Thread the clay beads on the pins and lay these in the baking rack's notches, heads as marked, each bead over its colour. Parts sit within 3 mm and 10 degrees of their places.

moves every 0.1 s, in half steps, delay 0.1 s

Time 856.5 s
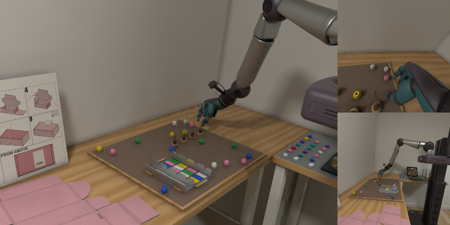C521 R544639593459591490476500597023t515520624i515574625m506543575r490540566l478539559e588513539

R466498517499548513500
R469498514499540513500
R476498511500530511500
R485498507501518506500
R493498503
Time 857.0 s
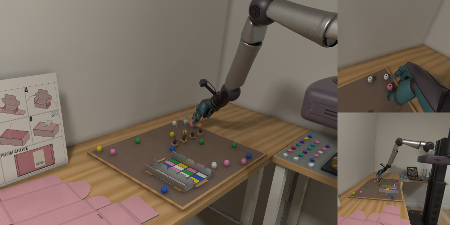C521 R538639597451587502504500600023t515520624i515574625m506543575r490540566l478539559e576516532

hold
R499498498500502500500
hold
R502498499
R502502499t500506500i500496500
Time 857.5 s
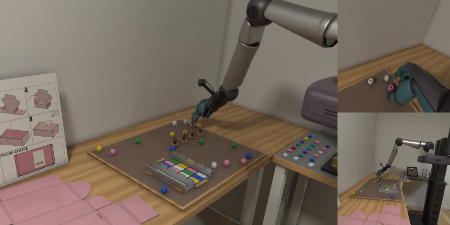C521 R537639597450587503507500600023t515520624i515574625m506543575r490540566l478539559e574517531

R503514501
R503528501
R502532499t500505500i500496500
R502528499t500504500
R502516499t500504500i500496500
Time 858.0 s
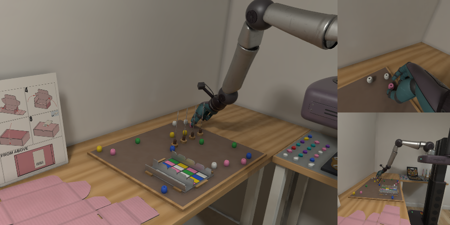C521 R537643598450587503506500600014t515527624i516569625m506543575r490540566l478539559e574520531

Rt500504500i500496500
Rt500504500i500496500
Rt500504500i500496500
Rt500504500i500496500
Rt500501500i499500500
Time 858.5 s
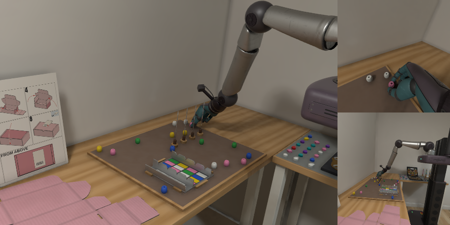C521 R537645598450587503506500600006t515533625i516564626m506543575r490540566l478539559e574522531

Rt500506498i500494498m500500499r500500499
R501498497t501512496i502489496m500500497r500500497l501501498
R501492497t501515495i503485495l501501497
R501476497500498500500m500500497r500500497
R503454497500496500500t501514495m500500497r500500497l501500498
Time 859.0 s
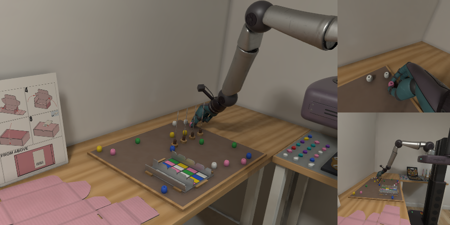C521 R537644597450587503506500600003t515535624i516562625m506543572r490540563l479540557e574522531

R507426490500488500500m500500497r500500497l501500498e523430507
R510400483500480500500m500500497r500500497l500500498e542402512
R512378477500470500500m500500497r500500497l500500498e569382517
R514366472500464500500e591374518
R517362464500460500500m500500497r500501498l500501498e610374517
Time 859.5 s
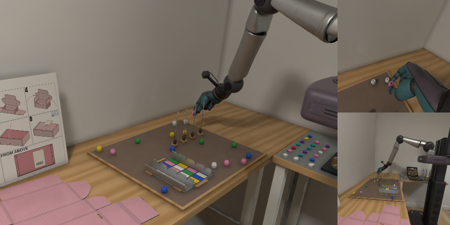C521 R538628595450587498495500600003t515535624i517562625m506544567r490540559l479540554e579508532

R519366459498458501500e621382512
R522382451498458501500m500500497r500501498l500501498e621400507
R523406444500458500500e612422505
R523446439500462500500
R521482440500466500500t502514496m500501499r499502499l500501499
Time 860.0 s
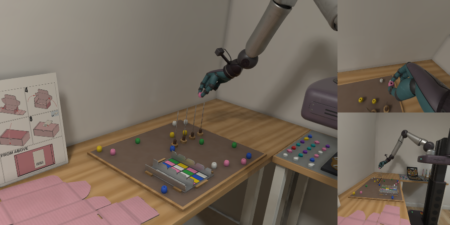C521 R542605586453587485469500595003t515535624i517562625m506544564r490541557l478541551e600485534

R516510453498476501500
R510524469499484503500
R505522482
hold
hold
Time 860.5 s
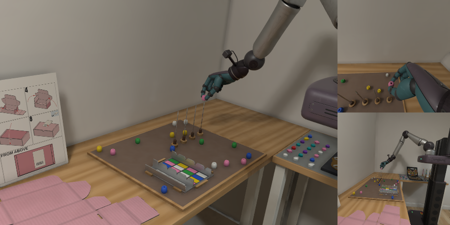C521 R544607578455586478456500590003t515535624i517562625m506545563r490543556l478542551e608484536

hold
hold
R505498496
R506498495
R506502495
R505506496t503514495
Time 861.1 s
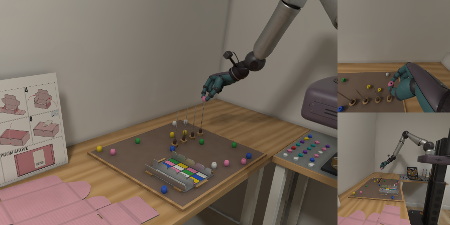C521 R545607578455586478456500590003t515535624i517562625m506545563r490543556l478542551e608485536

R503510497
R502510499
R500512500
R502516499
R501534497
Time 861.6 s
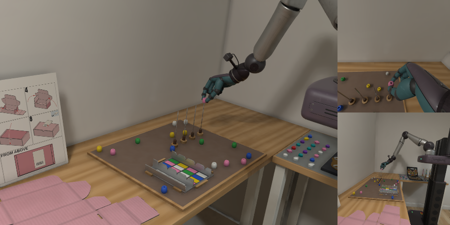C521 R545609578455586478456500590003t516535624i517562625m506545563r490543556l478542551e607486537

R501554497
R501576497
R501592497
R503602497
R503604497
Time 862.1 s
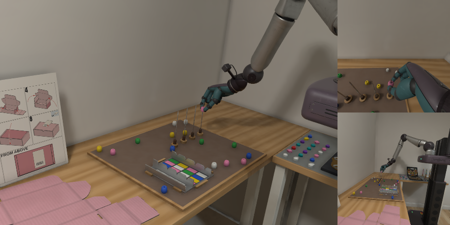C521 R545621578454586478456500590003t518536624i517562625m506545563r490543556l478542551e605495541

R503590497
R503572497t499513495
R503546497
hold
hold
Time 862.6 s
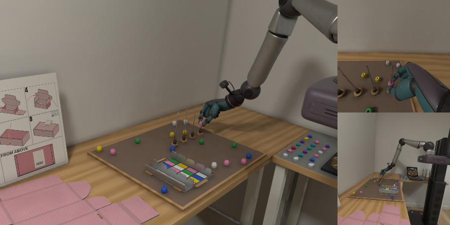C521 R545635577454586478456500590003t517536624i517562625m506545563r490543556l478542551e602509544

hold
hold
hold
R502500499t500507498i500493498e489500496
R502498499t501500500i500499500e489498496
Rt500498500i500502500e492498497
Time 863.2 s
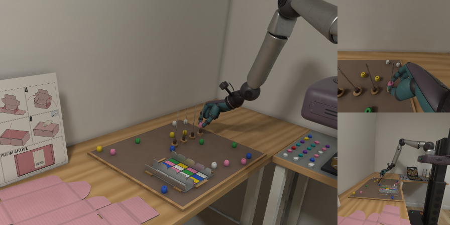C521 R545636578455586478456500590004t517535624i516562625m506545563r490543556l478542551e601510544

R501496497t500496500i501504500
R502486499t499488500i500511500m500499503r500499502l500499501
R503470501t498486500i499512500m500500506r501497503l501497503
R502442504t499490500i499506500m500500506r500498506l500499504
R499414503t499496500i499501500m500500506r500499504l501499503
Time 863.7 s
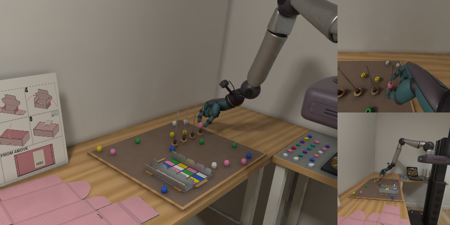C521 R545633578455586478456500590022t516522624i516574625m506544567r490540558l478540553e601508544

R489390494m500499505r500500503l501500506
R473378484m500499504r500500502
R452386467m500500503r500500502
R430406450r500500502
R406436437r500500502
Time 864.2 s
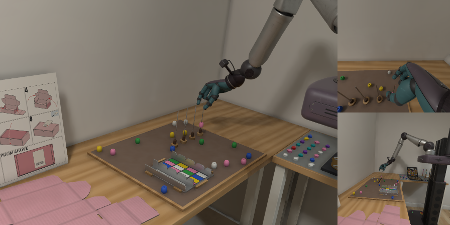C521 R541613576455586478456500590023t515520624i515574625m506543574r490540563l479539559e602491538

R390462431r500500502
R381486428r500500502
R377504430
R375520431
R376530433e384536431
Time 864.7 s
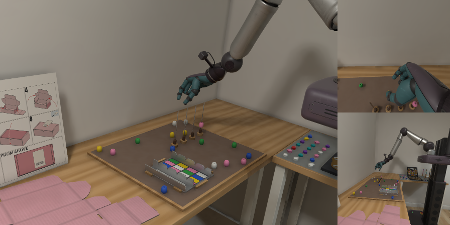C521 R519607563455586478456500590023t515520624i515574625m506544574r490540566l479540559e587484527

R376536433e386546426
R380542433e392552425
R382546432
R385550433
R385554433
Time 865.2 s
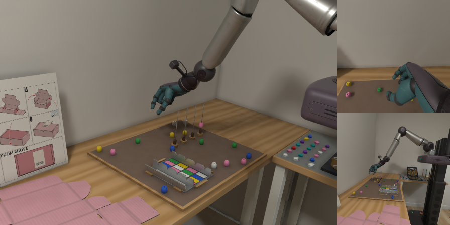C521 R494615550455586478456500590023t515520624i515574625m506544574r490540566l479540559e566493514

R387558434
R388558431
R388560431
R391560432
R392560434
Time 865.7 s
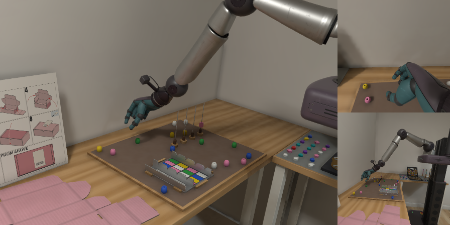C521 R471627537455586478456500590023t515520624i515574625m506544574r490540566l479540559e551509499

R397558436
R408552440
R428540451500500500500
R451528465
R473514479
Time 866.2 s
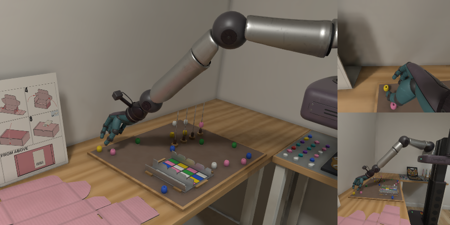C521 R452638526455587478456500590023t515520624i515574625m506544574r490540566l479540559e543529483

R489506490
hold
hold
hold
hold
hold
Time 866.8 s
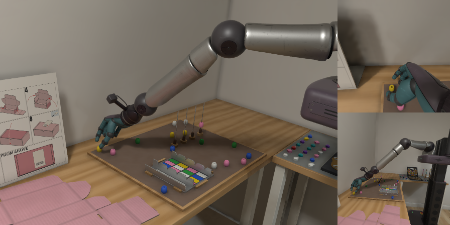C521 R450640524455587478456500590023t515520624i515574625m506544574r490540566l479540559e543535480

hold
R505496502
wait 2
R503498503
hold
R503498501
hold
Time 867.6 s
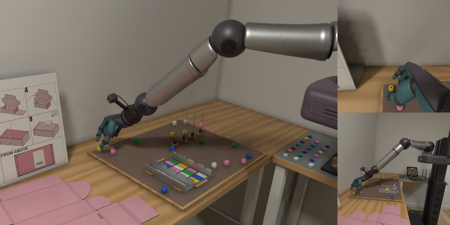C521 R450639524455587478456500590023t515520624i515574625m506544574r490540566l479540559e543535480

R504500498t500504500i500496500
R504512498
R504524500t500504500i500496500
R504530500t500503500i500496500
R503524501t499503500i499496500
R503516501t499503500i499496500
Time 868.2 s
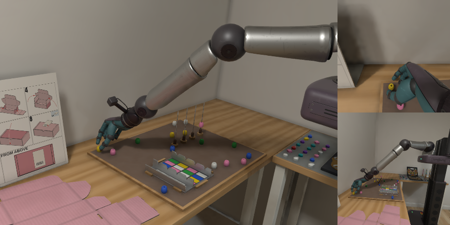C521 R450643524455587478456500590017t516525624i516569625m506544574r490540566l479540559e543538480

Rt500503500i500496500
Rt500504500i500495500
Ri500495500
Rt500498500i500495500
Ri501495500
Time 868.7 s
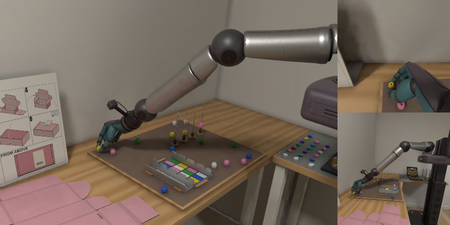C521 R450645524455587478456500590009t515530624i515563625m506544574r490540566l479540559e543541480

Ri501495500
Ri501495500
Ri500494500
R504496500t500504500i500497499
R504492500t501511498i501492497m500500498r500501498l500500499
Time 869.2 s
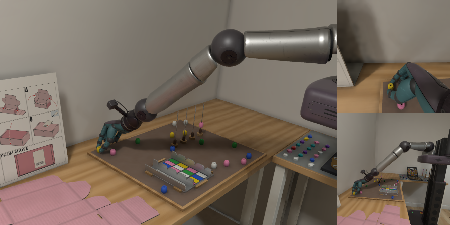C521 R450645524455587478456500590010t515526624i516557626m506544574r490540566l479540559e543541480

R511476504t501517496i502488494m500500497r500500497l500500497
R519458509t502517495i503486494
R538434520t502517495i503484494m500500497r500500497
R557414529m500500497r500500497l501501498
R574402539m500500497l501501498
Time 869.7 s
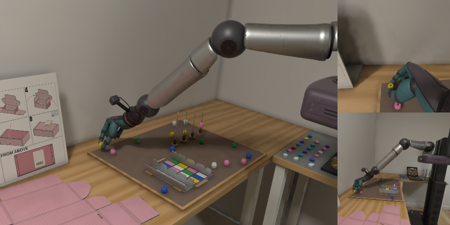C521 R452640526455587478456500590006t515529624i517556625m506544571r490540563l479540557e543533482

R586396541m500500497r500500497l501501498
R594396544m500500497l500500498e544364559
R597398546e553374560
R601402549m500500497r500501497l500500498e563382564
R604408552
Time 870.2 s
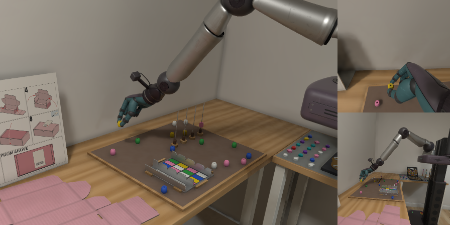C521 R468620534455587478456500590006t515529624i517555626m506544566r490540559l479540554e549506493

R610414556
R614422559m500501498r499501499l500501499
R617432562
R621442564
R624454567r500502499
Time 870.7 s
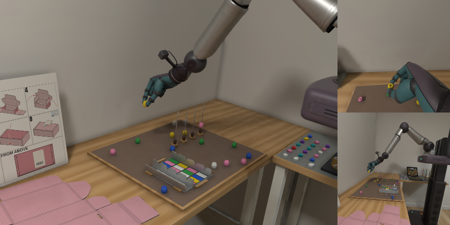C521 R489604545455587478456500590006t515529624i517555626m506545563r490542557l478541552e565486507

R627466568
R629478569
R630486571
R631494573e616494569
R629500574e619502565
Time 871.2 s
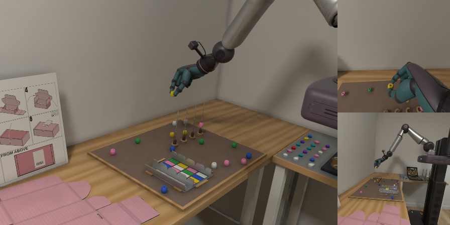C521 R514598559455587478456500590006t515529624i517555626m506545563r490543556l478542551e587478522

R626508571e619512561
R620516569500500500500e619524561
R604530561e603536555
R583540553
R555544535
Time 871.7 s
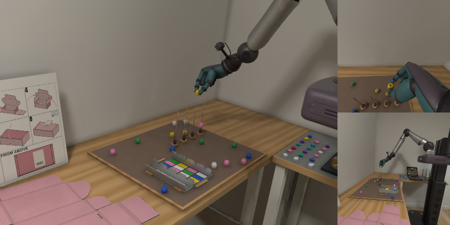C521 R538600573455587478456500590006t515529624i517555626m506545563r490543556l478542551e610480534

R532540523
R515528509t504516496i502485494l500500499
hold
hold
hold
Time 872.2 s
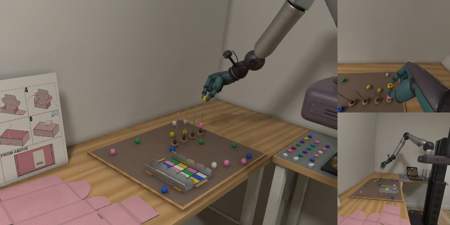C521 R545607578455587478456500590006t516529624i517556626m506545563r490543556l478542551e616487539

hold
hold
Rt501516495
R500498496
R498500496
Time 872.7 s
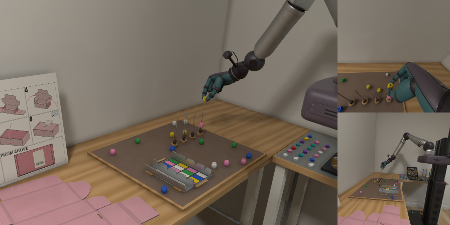C521 R545607578455587478456500590006t517529624i517556626m506545563r490543556l478542551e616487539

hold
hold
R501498497
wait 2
R501498502
R500500504
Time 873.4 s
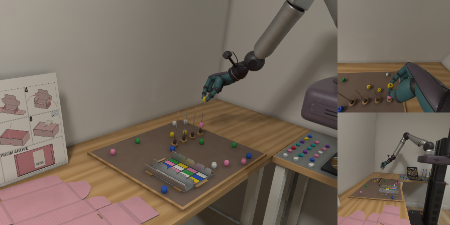C521 R545607578455587478456500590006t517529624i517556626m506545563r490543556l478542551e615487539

R500502504
R501506502
R502508499
R502508499
R501510497
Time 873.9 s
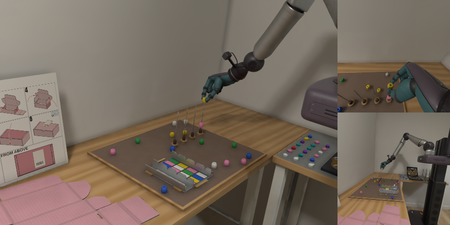C521 R545608579455587478456500590006t517529624i517556626m506545563r490543556l478542551e615488540

R501516497
R501528497
R502544499t500516496
R502562499
R501576497
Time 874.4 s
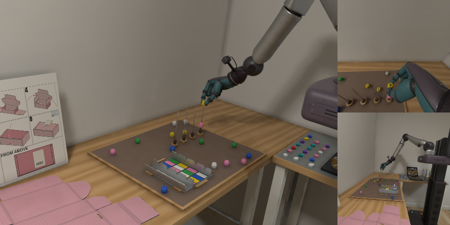C521 R544613579455587478456500590006t517529624i517556626m506545563r490543556l478542551e614491541

R501584497
R503584497
R503572497
R502556495
R503536497
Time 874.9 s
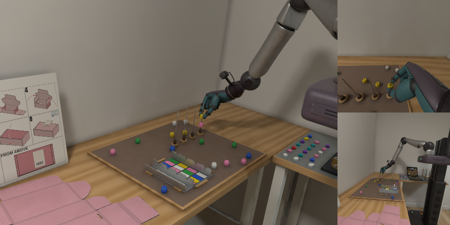C521 R544627579455586478456500590006t516529624i517556626m506545563r490543556l478542551e610503545

hold
hold
hold
hold
R501500497t500512497i501488496
R501498497t500504499i500496499
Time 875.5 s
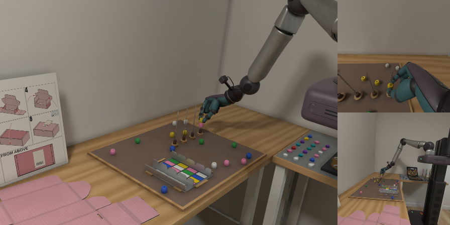C521 R544630579455587478456500590006t516529624i517556626m506545563r490543556l478542551e609507546

Rt500499500i500501500
R505500496t500497500i500503500
R515500493t500495500i500505500
R531500491501502497500t499487500i499518499m500498503r500498504l500499504
R556500477503502497500t499490500m500497505r500499503l500499503
